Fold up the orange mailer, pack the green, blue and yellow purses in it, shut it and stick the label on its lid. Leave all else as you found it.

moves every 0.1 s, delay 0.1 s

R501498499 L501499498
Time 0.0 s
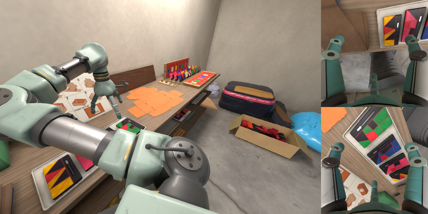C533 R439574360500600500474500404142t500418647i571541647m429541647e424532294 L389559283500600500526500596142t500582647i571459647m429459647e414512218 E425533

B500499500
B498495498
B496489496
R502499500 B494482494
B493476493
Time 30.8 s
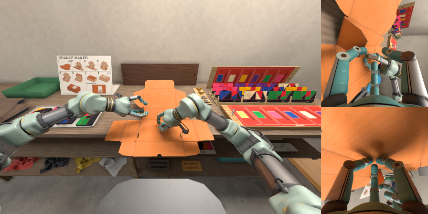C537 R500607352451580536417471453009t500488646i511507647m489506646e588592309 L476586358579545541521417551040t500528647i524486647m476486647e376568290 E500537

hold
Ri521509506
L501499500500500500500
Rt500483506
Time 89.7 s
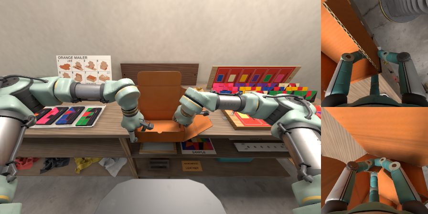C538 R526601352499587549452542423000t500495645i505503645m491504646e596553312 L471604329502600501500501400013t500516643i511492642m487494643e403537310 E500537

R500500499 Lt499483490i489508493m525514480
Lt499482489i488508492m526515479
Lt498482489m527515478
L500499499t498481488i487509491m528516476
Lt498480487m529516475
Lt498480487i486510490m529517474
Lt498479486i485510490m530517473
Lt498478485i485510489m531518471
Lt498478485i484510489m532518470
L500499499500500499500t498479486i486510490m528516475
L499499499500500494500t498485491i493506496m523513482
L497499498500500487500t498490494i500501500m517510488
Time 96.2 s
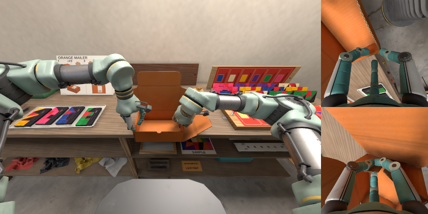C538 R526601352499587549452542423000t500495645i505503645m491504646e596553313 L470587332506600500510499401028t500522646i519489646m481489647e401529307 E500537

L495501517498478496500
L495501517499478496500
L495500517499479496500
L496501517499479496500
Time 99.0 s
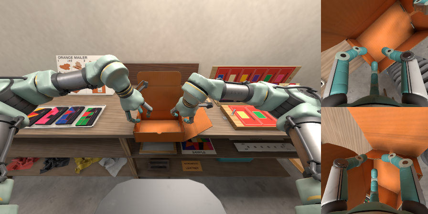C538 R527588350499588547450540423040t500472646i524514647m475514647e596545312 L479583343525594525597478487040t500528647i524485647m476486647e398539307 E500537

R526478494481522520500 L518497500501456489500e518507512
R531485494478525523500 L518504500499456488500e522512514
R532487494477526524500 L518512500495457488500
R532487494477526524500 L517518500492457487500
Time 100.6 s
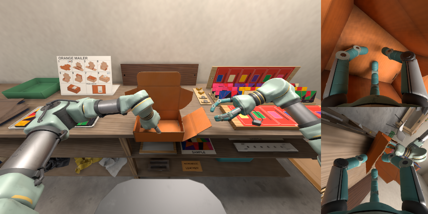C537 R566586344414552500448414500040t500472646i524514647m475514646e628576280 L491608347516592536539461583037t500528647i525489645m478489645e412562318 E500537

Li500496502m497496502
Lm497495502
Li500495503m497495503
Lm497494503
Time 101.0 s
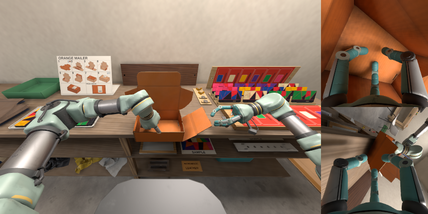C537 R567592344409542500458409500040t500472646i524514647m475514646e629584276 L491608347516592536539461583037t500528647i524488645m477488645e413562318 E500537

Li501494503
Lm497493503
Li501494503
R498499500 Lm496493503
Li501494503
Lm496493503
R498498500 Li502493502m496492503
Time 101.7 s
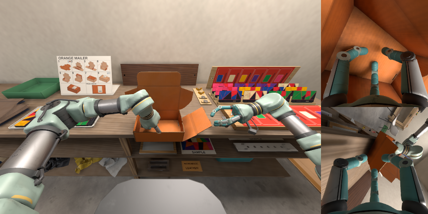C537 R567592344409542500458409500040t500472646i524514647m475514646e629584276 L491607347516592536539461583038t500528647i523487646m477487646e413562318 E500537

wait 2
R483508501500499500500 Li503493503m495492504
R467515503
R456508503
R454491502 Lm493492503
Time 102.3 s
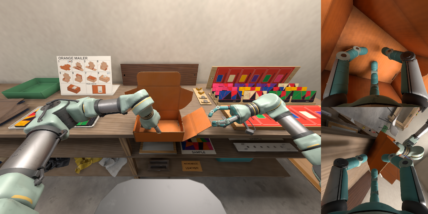C537 R563594345409542500458409500040t500472646i524514647m475514646e627585277 L491607347516592536539460583038t500528647i524486647m478487646e413562318 E500537

R457476500
R457472500e485503520 Li503493502
R456476499e483505520 L499510499m493491503
R455481500e480506522 Lm492491503
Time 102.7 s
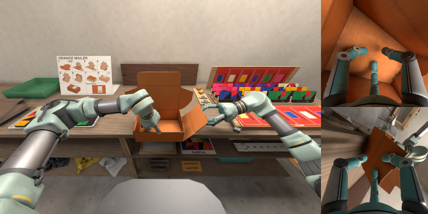C537 R549590345409542499458409500040t500472646i524514647m475514646e623588282 L492607347516592536539460583038t500528647i524486647m477487647e413562318 E500537

R454486500500500497500
R455490500500500494500
R460496499500500487500 Lm491491503
R469503499500500482500 Li504493502
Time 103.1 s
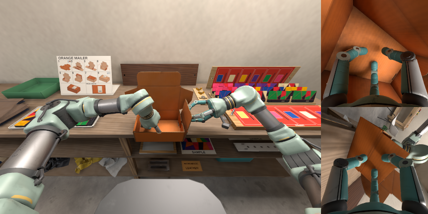C537 R534585345410544499456410500040t500472646i524514647m475514646e617588289 L492607347516592536539460583038t500528647i524486647m477486646e413562318 E500537

R480509499501500478500
R488514500501500476500i501500500 Lm491491503
R492514500501500475500 Li504492502
R492512500500500474500 Lm490491503
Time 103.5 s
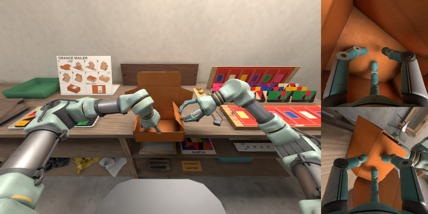C537 R527587345422563499437422499040t500472646i523515646m476514646e613581297 L492607347516592536539460583039t500528647i524486646m477486646e413562318 E500537

R490509500500500474500
R490508499500500474500
R491508499500500475500i501497500 Li505492503
R492509499500500475500i501498500m499498501 Lm490490504
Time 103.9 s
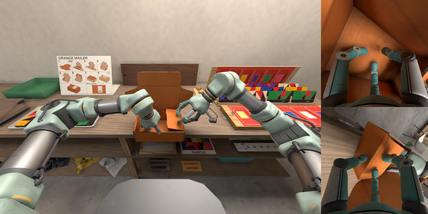C537 R525591345443582500418443499040t500472646i524515646m476515646e608571304 L492607347516592536539460583039t500528647i523486646m477486646e413562318 E500537

R492511499500500475500
R493513500500500475500 Lm489490504
R494517500499500474500 Li506492503
R496522500499500474500i501499501
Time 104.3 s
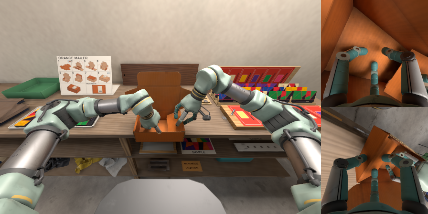C537 R523594345467594500406467499040t500472646i524514646m476514647e600561311 L492607347517592536539460583039t500528647i523486646m476486646e413562318 E500537

R497527500499500474500
R499528499500500476500 Li507492503
R500521499500500483500 Lm489490504
Ri500498500m500498500
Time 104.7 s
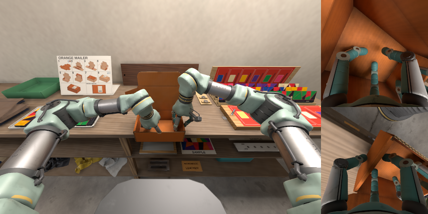C537 R523602345495600499400495499041t500472646i525515647m475515647e589554317 L492607347517592536539460583039t500528647i523486646m476486646e413562317 E500537

Rm500497500 Li508492504
hold
Lm489489504
Ri500497499
R503501500t500505500i495496499m505495499 Li509491503
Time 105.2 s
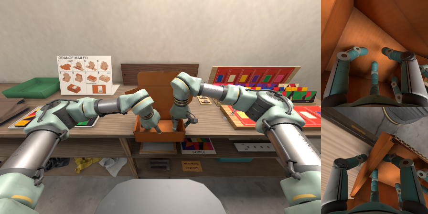C537 R523604345503600500400503499042t500472646i525515647m476515647e586553318 L492607347517592536539460583039t500528647i522486646m476486646e413562317 E500537

R504502500m505496499 Li510491503m489489504
R506502500
R507502499t500499500i495496499m505495499
R507501499i495495499 Li511491503
hold
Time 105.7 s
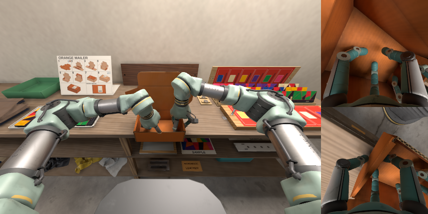C537 R523604345503600500400503499039t500476647i523517647m477517648e586553318 L492607347517592536539460583039t500528647i523486646m476486646e413562317 E500537

R505501500i495494499m505493499
Ri495493499 Li512491504
Rm506492499 Lm488488505
Ri494492499
Rm507491498 Li513491504
Ri493492498m508491498 Lm488488504
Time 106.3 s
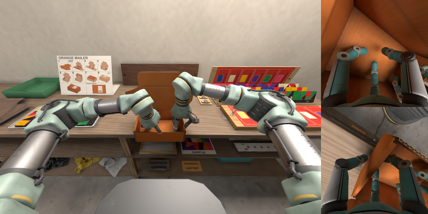C537 R524604345502600500400502499039t500474647i522517649m478517649e587553318 L492607347517592536539460583039t500528647i524486647m476487647e414562318 E500537

Ri492491498
Rm508491498
Rm509490498
Ri491490497m509490497 Li513491503m487487503
Rm509489497
Ri491490497m510489497
R505503499
R506504499499501505500i491490497m510489497
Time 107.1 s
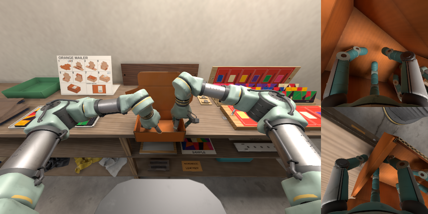C537 R524604345502600500400502499035t500474647i519516649m481516650e587553317 L492607347517592536539460583039t500528647i523486646m476486647e414562317 E500537

R507505499499501512500m511488496 Li514491503
R508506500499501518500i492490497
R508506499500500520500i492490497m510488496
R508506499500500520500i492490497m510488496 L500510498
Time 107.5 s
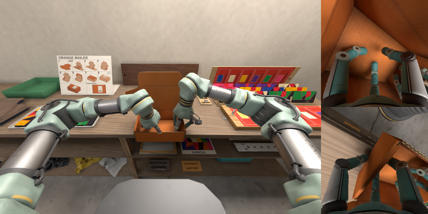C537 R524605345489599500401489499031t500474647i517515649m484515650e592557316 L492607347517592536539460583040t500528647i525486646m476486647e414562318 E500537

R508506499500500519500
R508506500499501514500i492490497m508489496
R506505500499501507500i492490497m506491496
R504503500499501496500i491489497
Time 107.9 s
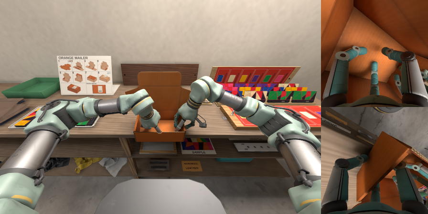C537 R524605345470595500405470499030t500474647i516515650m485515650e600566310 L492607347517592536539460583040t500528647i525486646m476486646e413562318 E500537

R503502500499500487500 Li512491504
R502501500500500482500i491489497
R502501500500500479500i491488497m505491497 Lm487487504
R502501500500501479500i490488497m505491497
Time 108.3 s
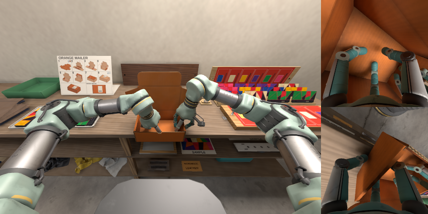C537 R524605345481598500402481498029t500474647i514515650m485515650e597563313 L492607348517592536539460583040t500528647i524486646m476486646e414562318 E500537

R503501500500501479500i490487496
R503501500500501485500t500513495i478480485m521482487 Lm487486503
Rt500526488i465472469m535473472
R506502501t500534480i458468453m543469456
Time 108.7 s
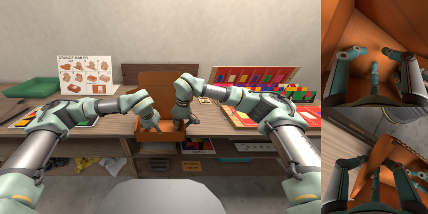C537 R524605345501600500400501499020t500476646i507513649m490513648e588554317 L492607348517592536539460583041t500528647i524486646m474487647e414562318 E500537

Ri465472460m535473462 Lm489486503
Rt500526483i466481464m534482466 Lm489486503
Lm489486503
R501500500 Lm490486503
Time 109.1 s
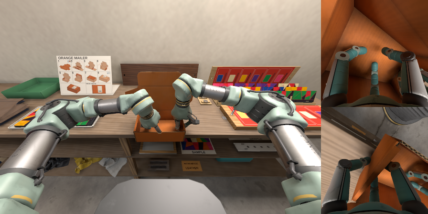C537 R525606345503600500400503499002t500483643i504502644m495503644e587554317 L492607347517592536539460583042t500528647i526486647m474486647e413561317 E500537

R501502500
R500504500 Li510492503
R500507500 Lm491487503
R500507500t500525484
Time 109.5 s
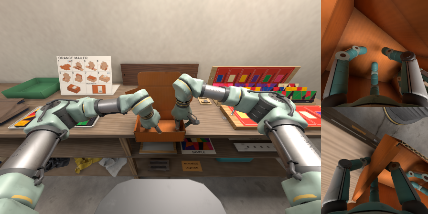C537 R525606345503600500400503499002t500483643i504502644m495503644e587554317 L492607347517592536539460583042t500528647i526486647m474486647e413562318 E500537

hold
R500507500 Li509492503m492487503
hold
Li508491503
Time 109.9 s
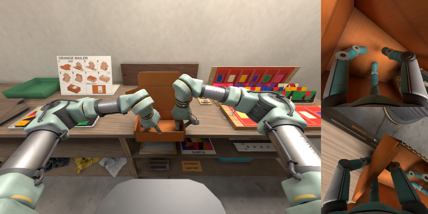C537 R525606345503600501400503499002t500483643i504502644m495503644e587554318 L492607348517592536539460583042t500528647i526486647m474486647e413562318 E500537

Lm493487503
hold
Li507491503
Lm494488504
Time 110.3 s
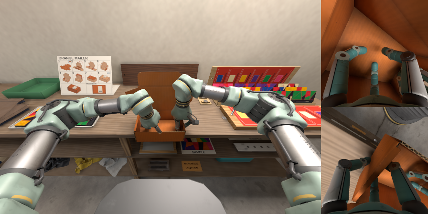C537 R525606345503600500400503499002t500483643i504502644m495503644e587554318 L492607348517592536539460583042t500528647i526486647m474486647e413562318 E500537

R500508500
R500510500 Li506492503
R500512500 Lm494488503
R500513500 Li505492503
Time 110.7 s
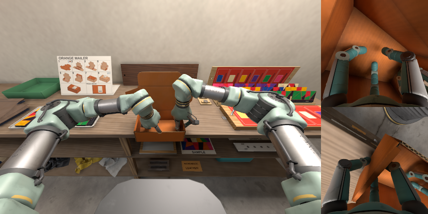C537 R525606345503600501400503499002t500483643i504502644m495503644e587554318 L492607348517592536539460583042t500528647i526486647m475486647e413562318 E500537

Lm494488503
Li504491502
hold
Li504491502m495488502
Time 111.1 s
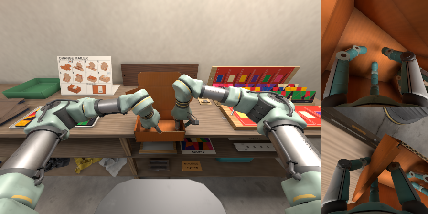C537 R525606346503600501400503500002t500483643i504502644m495503644e587554318 L492607348517592536539460583041t500528647i526486647m475486647e413562318 E500537

Li503491502
hold
Lm496488502
Li502491501
R500509500t500513494i480488485m519489486
R500501500t500499500i499500500m501500500
R500497500t500499500i501501500m499501500 Lm497488502
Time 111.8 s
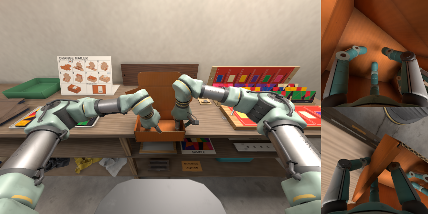C537 R525606346503600501400503500002t500483643i504502644m495503644e587554318 L492607348517592537539460583042t500528647i526486647m474486647e413562318 E500537

R500494500499500503500t500498500i502501500m498502500 Li501492501m497489502
R500493499499500504500t500498500i502501499m498501499 Li501492502
Lm498489503
R500488499500500503500t500499500 Li501492502m499489503
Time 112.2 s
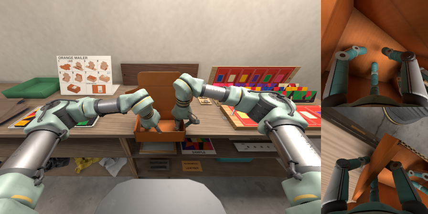C537 R525605345501600500400501500009t500480643i507504645m492505644e588554317 L492607347517592536539460583042t500528647i526485646m474485646e413562317 E500537

R499476499500500503500t500501500 Li500492502m499490503
R500462500500500504500t500503500
R500455500500500505500t500505499 Li500493502m499490503
R504459500500500507500t500505499 Lm500490502
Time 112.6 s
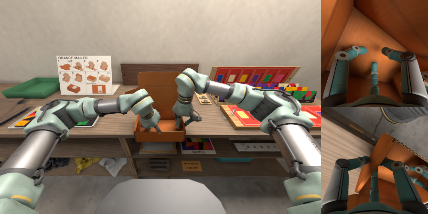C537 R524599345498600499400498500010t500480643i508505645m491505644e589551316 L492607347517592536539460583042t500528647i526485647m474485647e413562317 E500537

R510470500500500510500t500505499 Li499493501
R513486500500500510500t500505498
R510502500t500500501i508504501m492504501
R504513499t500496503i510506502m491505502 Li498493501m501490502
